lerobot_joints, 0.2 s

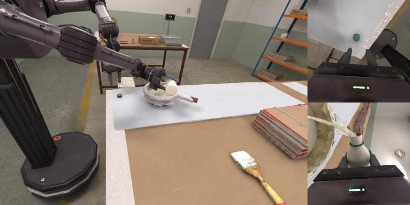R joints 80 31 -109 78 -14 -76 -151, 731 -244 971, 83 -51 -21, 26 3 96, 54. L joints 99 4 -112 90 -69 9 111, 442 -37 901, 0 0 -100, -91 -42 0, 43. Torso joints 741. Camera 426 -853 1311, 26 78 -56, 96 -26 9
{"right_j1.pos": 80.2, "right_j2.pos": 30.9, "right_j3.pos": -109.2, "right_j4.pos": 77.9, "right_j5.pos": -14.4, "right_j6.pos": -76.2, "right_j7.pos": -151.1, "right_grip.pos": 49, "left_j1.pos": 99.3, "left_j2.pos": 3.7, "left_j3.pos": -111.5, "left_j4.pos": 89.6, "left_j5.pos": -69.2, "left_j6.pos": 9.0, "left_j7.pos": 110.8, "left_grip.pos": 39, "t1.pos": 741.2}

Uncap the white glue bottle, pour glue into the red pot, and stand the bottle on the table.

{"right_j1.pos": 81.1, "right_j2.pos": 30.2, "right_j3.pos": -110.1, "right_j4.pos": 77.5, "right_j5.pos": -17.3, "right_j6.pos": -76.3, "right_j7.pos": -148.2, "right_grip.pos": 41, "left_j1.pos": 99.1, "left_j2.pos": 3.7, "left_j3.pos": -111.6, "left_j4.pos": 89.5, "left_j5.pos": -69.1, "left_j6.pos": 8.9, "left_j7.pos": 110.8, "left_grip.pos": 39, "t1.pos": 742.8}
